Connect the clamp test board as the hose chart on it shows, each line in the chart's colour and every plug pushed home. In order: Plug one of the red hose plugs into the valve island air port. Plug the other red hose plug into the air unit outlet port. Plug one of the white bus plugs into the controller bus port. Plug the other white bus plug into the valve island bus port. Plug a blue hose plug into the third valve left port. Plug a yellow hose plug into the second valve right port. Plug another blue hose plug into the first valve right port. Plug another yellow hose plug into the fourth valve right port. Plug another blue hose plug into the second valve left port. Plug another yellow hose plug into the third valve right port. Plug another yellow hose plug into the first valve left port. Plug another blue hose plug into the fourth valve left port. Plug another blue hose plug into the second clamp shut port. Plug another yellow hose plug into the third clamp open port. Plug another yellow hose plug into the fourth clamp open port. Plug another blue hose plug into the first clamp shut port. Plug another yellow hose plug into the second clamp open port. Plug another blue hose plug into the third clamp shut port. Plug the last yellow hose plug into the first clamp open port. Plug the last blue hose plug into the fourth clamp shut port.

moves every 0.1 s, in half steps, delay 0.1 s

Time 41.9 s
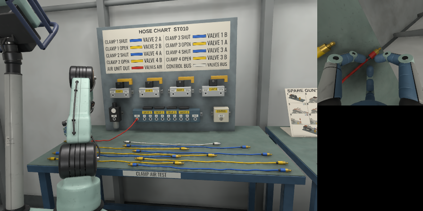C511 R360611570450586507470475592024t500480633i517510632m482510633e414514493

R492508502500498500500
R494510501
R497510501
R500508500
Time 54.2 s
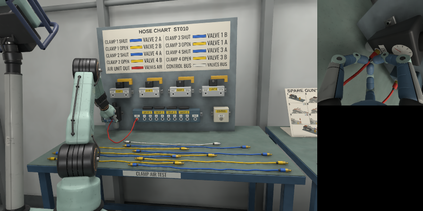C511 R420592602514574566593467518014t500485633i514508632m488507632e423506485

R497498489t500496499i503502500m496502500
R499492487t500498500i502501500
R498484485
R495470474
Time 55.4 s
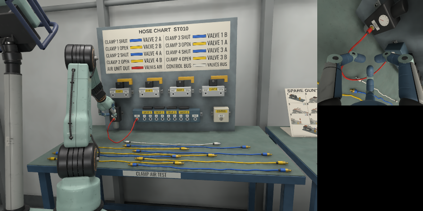C511 R427576579522575562595469504023t500480633i517510632m483510633e426493462

R598512471496530502500
R597510473496530502500
R599510474496532502500
R599510474496532502500
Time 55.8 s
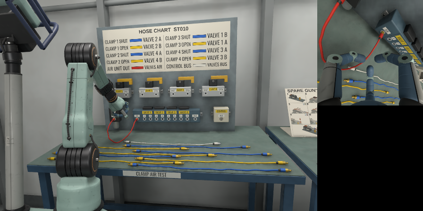C511 R448578571533578554594472483023t500480633i517510632m483510633e428492459

R599512474496530502500
R597510473498530503500
R600510473498530503500
R599510474496530502500
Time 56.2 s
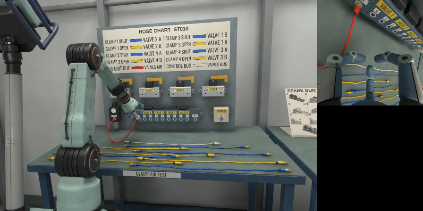C511 R470580564541580544589474463023t500480633i517510632m483510633e430493460

R599512474496530502500
R601512474496530502500
R600510473496530502500
R599510474496532502500
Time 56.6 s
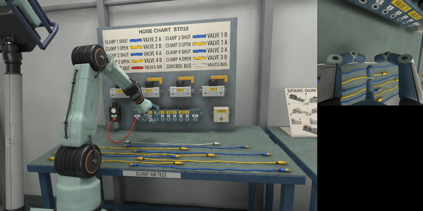C511 R492583558547582532579476444023t500480633i517510632m483510633e434494464

R600510475497532501500
R599510474497530501500
R600510473498530503500
R599512474498530503500
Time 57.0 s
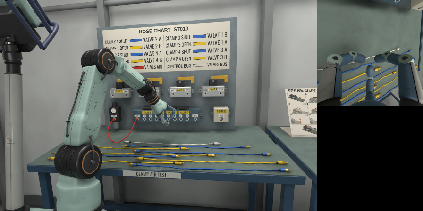C511 R514585551551584518565476428023t500480633i517510632m483510633e440498470

R599512474496530502500
R600510473496530502500
R601510474497530501500
R599512474497528501500
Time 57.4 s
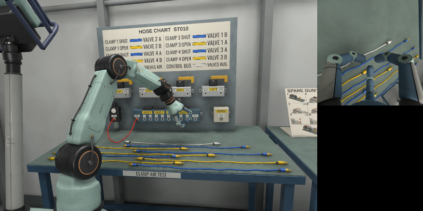C511 R536587544551586504547476415023t500480633i517510632m483510633e451504476

R599512474496528502500
R597518473499524502500
R591528474500518500500
R571548481498510499500
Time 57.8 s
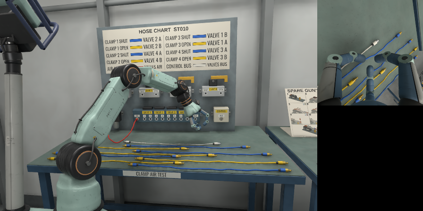C511 R557591537549587493531476408023t500480633i517510632m483510633e465514482

R551564487
R530564493
R514552497
R504536500
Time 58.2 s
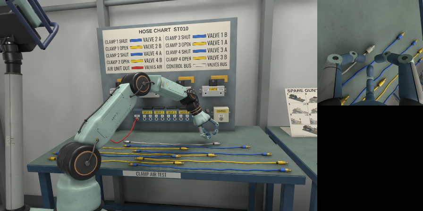C511 R567604534549587491528475407023t500480633i517510632m483510633e474523485

R502522501
R502510501
R500504500
hold
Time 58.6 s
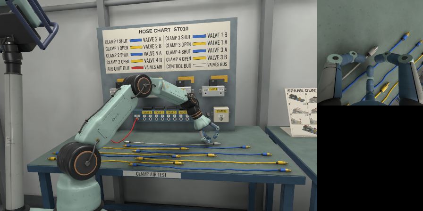C511 R567608535549587491528475407023t500480633i517510632m483510633e475525486

hold
hold
R503502499
R506506499500502500500
R506508499500504500500
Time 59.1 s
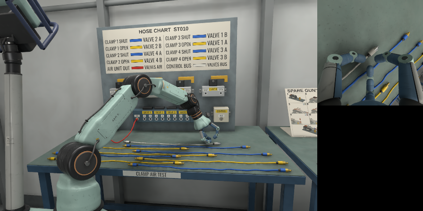C511 R568608534549587491528475407023t500480633i517510632m483510633e475525486

R506510499500504500500
R506510499
R506510499500502500500
R506508499500504500500
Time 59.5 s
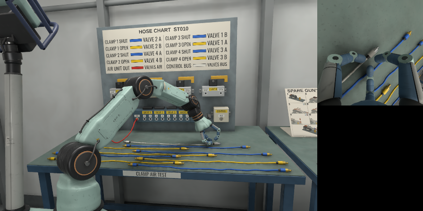C511 R569611534549587490526475407023t500480633i517510632m483510633e476527487

R506510499
R506510499500504500500
R506510499
R503508499
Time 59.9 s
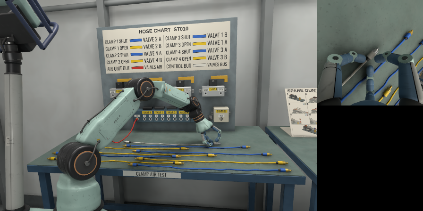C511 R570613534548587488523475406023t500480633i517510632m483510633e478529487

R500506500
R499508502
R500510500
R500500500
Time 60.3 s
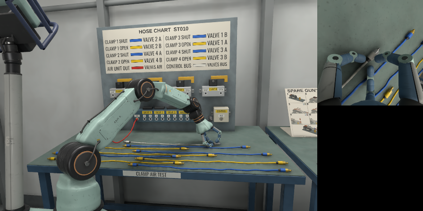C511 R570614534548587488523475406023t500480633i517510632m484511632e478530488

Rm498499501
hold
Rm498499501
hold
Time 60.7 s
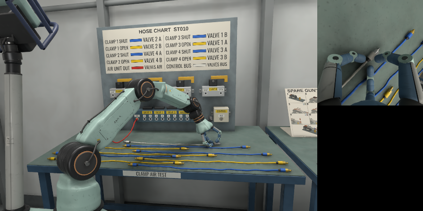C511 R570613534548587488523475406023t500480633i517510632m484510632e478530488

Rm498499501
Rt500505500i496498500m503497501
R500506500m504497500
R502512501t500505500i496498500m504497500
R502512501t500504500i500499500m505497499
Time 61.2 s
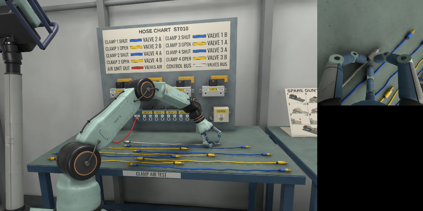C511 R570614533548587488523475406018t500484633i515509633m485509633e478530488

R500514500t500499500i501499501m505497500
R500514500i501499501
R500514500i501499501m504497500
R502514501i502499501m505497500
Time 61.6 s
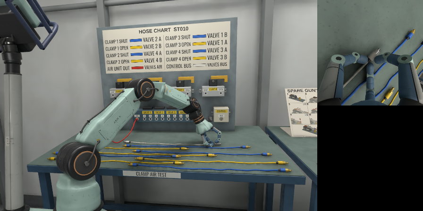C511 R570614534549586489523475406014t500485633i515511631m491506633e478530488

hold
Ri502499502m501500500
R500510500t500503499i497497500m504497496
R500500500
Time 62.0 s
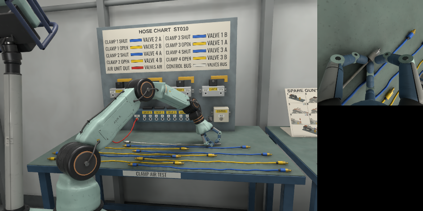C511 R570614534549586489523475406012t500485632i516511630m494504633e478530488

R500488500
R500472500i497497499
R497458501t500503498i497498499m504497497
R492450502t500504498i497498499m505496496
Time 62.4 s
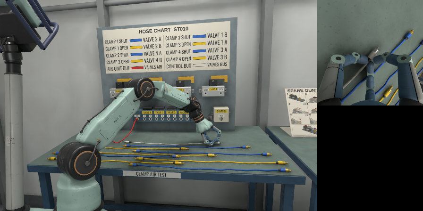C511 R570612534549587489523475406009t500486632i514508631m495504632e478529487

R489450503t500505498i497498499m506496496
R492470502i497498498m507495495
Rt500506497i496497498m508495494
R500500500t500507496i496497498m509494493
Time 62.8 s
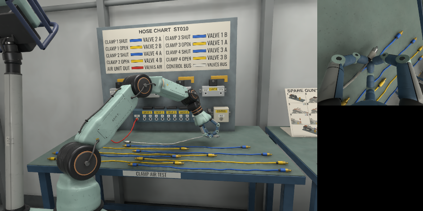C511 R568602534549587489523475406006t500486632i512507630m495504633e475525486

Rt500507496i496497498m509493492
Rt500507496i496498498
R500500500500498500500t500507496i496498498m509492492
R503494502501490503500
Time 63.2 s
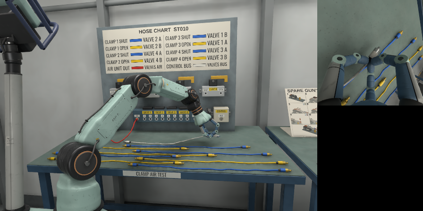C511 R568602534549587489523475406003t500488632i510505629m496504633e475525486

R507486504500478507500t500507496m510492492
R511476505501464510500
R515468507500450512500
R516464508502442508500t500509495i494497497m511491490
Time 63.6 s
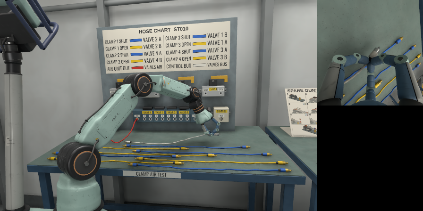C511 R569600535546589496539476411003t500488633i509505629m496504633e476523484

R518464509504440505500t500510494i493496496m513490489
R518464509504442500500t500511493i492495494m514490487
R519464512506442494500i491495494m515489487
R520466513507442488500t500511492
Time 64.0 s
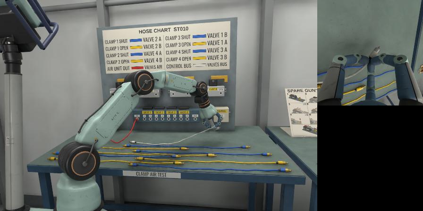C511 R573592538539591517574480436002t500489633i509505630m496505634e478521478

R522468514506444483500
R524472518505446477500
R527478521505448473500t500512492m515489486
R529486525504452467500
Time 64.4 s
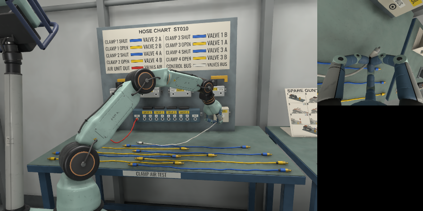C511 R578585542538585537591471471002t500489633i509504630m496504634e480520474

R531492526503454462500
R530502528500458458500
R530510528500462455500
R528524531497470460500m516489486
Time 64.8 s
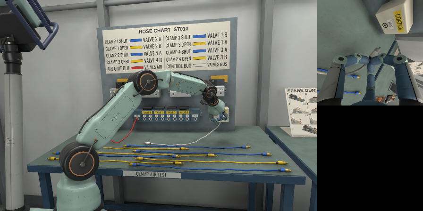C511 R585583548544573552585447502002t500489634i509505630m496504634e482521474

R530534535497480467500
R523530538498490480500
R514522535500496493500
R508512533t500510493i493497495m513490488
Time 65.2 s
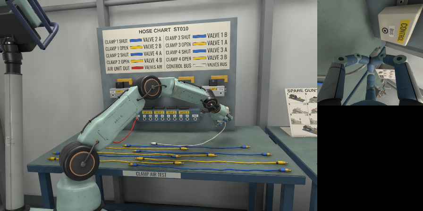C511 R591588555551563558569429517002t500489634i509505630m496504634e486527477

R504508531t500509494i494497496m512491490
R503506525
R503506518
hold
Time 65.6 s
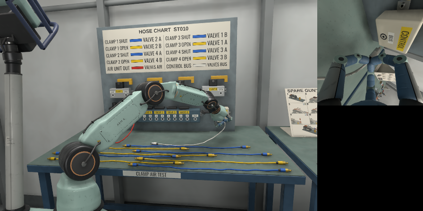C511 R592591562551563558568429517002t500489634i509505630m496504634e488533480

R501500503
hold
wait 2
R500502504
R499502509
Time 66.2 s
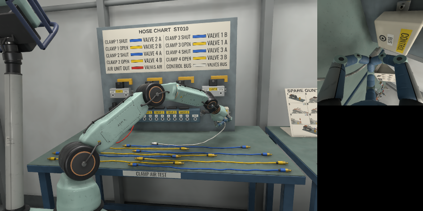C511 R593591563551563558568429517002t500489634i509505630m496504634e489534481

R498504511498500499500
R498502511
R497502512497502501500
R500504512
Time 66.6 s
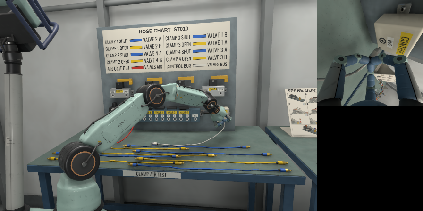C511 R592591565552563558568429517002t500489634i509505630m496504634e489536482

R500504512
R498504511
R498502511498500499500
R500502512
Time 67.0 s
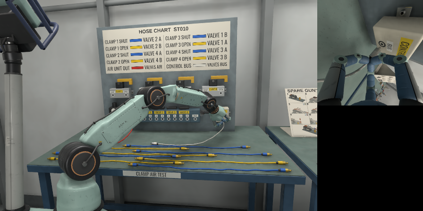C511 R592592568552564557569429517002t500489634i509505630m496504634e489538483

R500500512
R500500512
R499498509
R496496510i493497495m513490489
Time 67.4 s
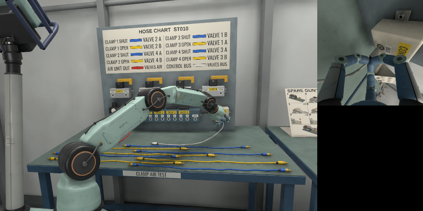C511 R592593570552564556568429518002t500489634i509505630m496504634e490541484

R495496511502498501500t500511492i492496494m514490487
R499498513506496499500i491495493m515489486
R499500516506498499500t500512491i490495492m516489485
R500500519
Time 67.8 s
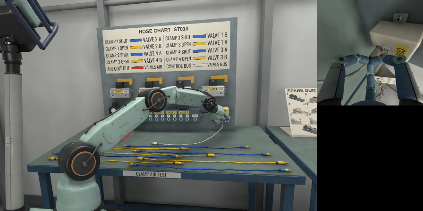C511 R592592571551563558568429517001t500489634i509504630m496504634e490541485

R501500522
R501502522
R500502523
R499502528
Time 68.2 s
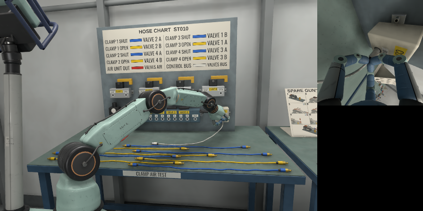C511 R592592572552563558568429517001t500489633i509504630m496504634e491543485

R500502531
R501504506500500500500
hold
hold
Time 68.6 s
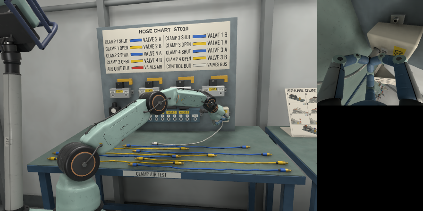C511 R592592572551563558568429517002t500488633i508504630m496504634e491543485

hold
hold
hold
R501504503
R499504497
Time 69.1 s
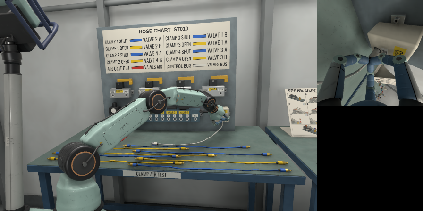C511 R592592572551563558568429517001t500488633i508504630m496504634e491543485

R499502494
R500500493
R500500493t500509494i494498496m513490489
Rt500510493i493497495m514490488
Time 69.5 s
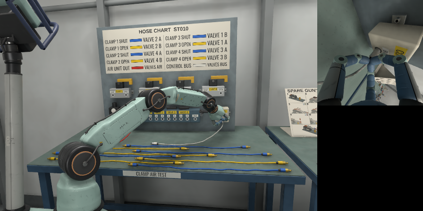C511 R592592572551563558568429517001t500490634i509504630m496505634e490541485

Rt500511492i491496494m515489486
Rt500512491i490495492m516488484
Ri489495492
hold
Rm516488485
R502498497t500507493i493497495m510491489
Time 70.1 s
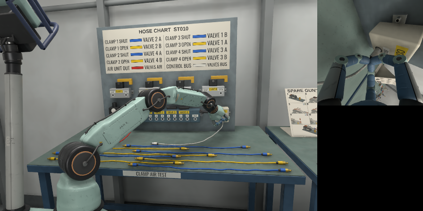C511 R592592571551563558568429517001t500491634i509504630m496505635e490541485

R501498498t500498497i501502499m498498495
R500498496t500492499i506505502m489503498
R498500492t500492499m487505498
R499498487t500492500m487505500
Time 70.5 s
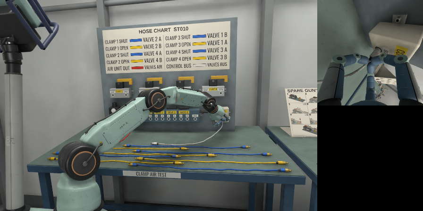C511 R592592571551563558568429517009t500486632i511506631m492506632e490541485

R500496488i504503501m493504500
R499492487
R498484485
R495468474
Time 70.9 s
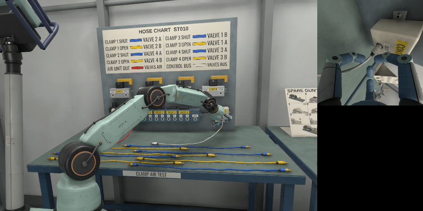C511 R592591568551563558568429517024t500480632i516510632m482510632e489538483

R494458464i501500500
R495456459497498501500
R492464460496492502500
R485462453493482503500
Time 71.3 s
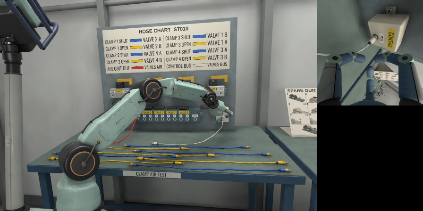C511 R590582561550564558568429519025t500479632i517510632m482510632e486530479

R475462446490472505500
R456474454489468507500
R441490470489466507500
R431502483488464509500
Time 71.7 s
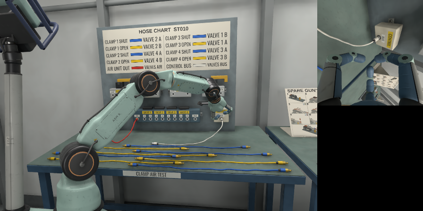C511 R582576551536569563565433537025t500480632i517510632m482511632e484522472

R427510488488462509500
R428514491488462509500
R427516492486464508500
R424516493486464508500
